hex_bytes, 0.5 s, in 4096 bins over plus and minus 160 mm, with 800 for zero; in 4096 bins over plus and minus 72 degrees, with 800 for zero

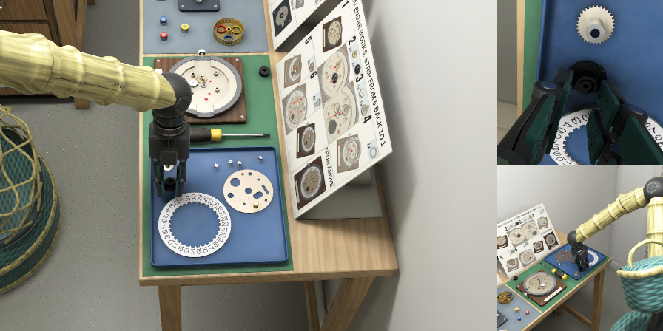R -74 1362 796, 0 96 -28, 100 0 2, 26. Camera 1396, 6 85 53, 100 -7 0

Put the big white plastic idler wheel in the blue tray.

7BE7FD6EC80580180ECC5
